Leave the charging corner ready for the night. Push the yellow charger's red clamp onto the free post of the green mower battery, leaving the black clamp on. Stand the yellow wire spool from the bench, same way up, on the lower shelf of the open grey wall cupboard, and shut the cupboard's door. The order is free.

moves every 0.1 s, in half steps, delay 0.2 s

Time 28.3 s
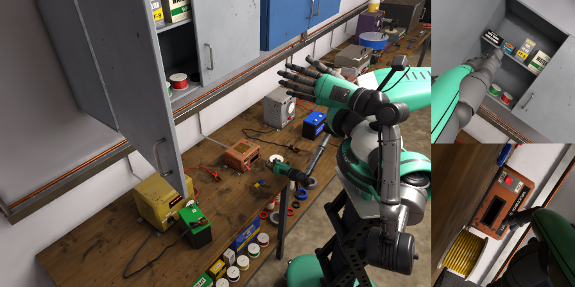C537 R569781569505515599400500505096t515488623i524605624m506606625r490541566l478539560e639728573 L563587437493517598596528502029t556396575i527359600m504346602r483355597l461379588e593665354

R501528533
R500514525503498500500
R500506514
R501502504
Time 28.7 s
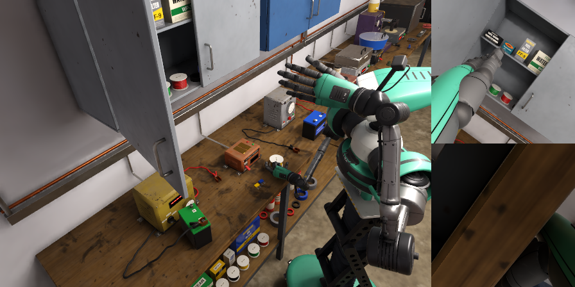C537 R569790577502503600400500502096t515488623i524605624m506606625r490541566l478539560e639730571 L563587437493517598596528502029t556396575i527359600m504346602r483355597l461379588e593665354

hold
hold
Rt500503501i500494501m500497500
Rt500505501i500492501m500495500
Ri500493501m500495500
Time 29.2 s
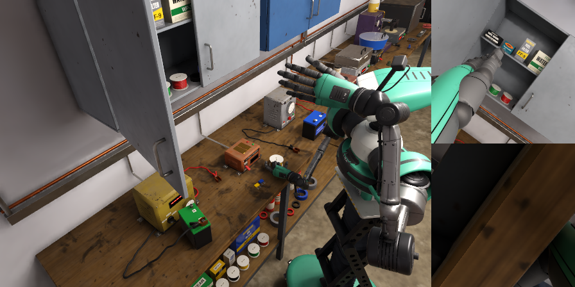C537 R569791579501503600400500501096t515488623i524605624m506606625r490541566l478539560e639729572 L563587437493517598596528502029t556396575i527359600m504346602r483355597l461379588e593665354

Rt500505501i500495500m500495500
Rt500506500i500495500m500495500
Rt500506500m500495500
Ri500496500m500495500
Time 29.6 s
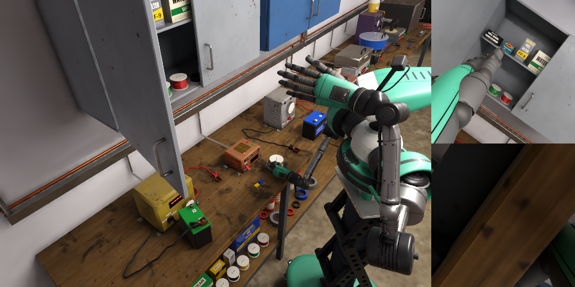C537 R569791579501503600400500501091t515493624i524597626m506601625r490541566l478539560e639729572 L563587437493517598596528502029t556396575i527359600m504346602r483355597l461379588e593665354

Rt500505500i500495500m500495500
Rt500505500m500495500
Rt500506500i500495500m500495500
Rt500501500i500501500m500495500
